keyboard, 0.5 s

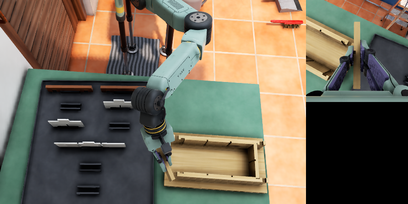R 56 876 151, 23 82 -52, -92 1 -39, 11. Base. Camera 1048, 2 93 38, 100 -2 0

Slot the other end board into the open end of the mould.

> d51 f3 w26 i1 e19 x11
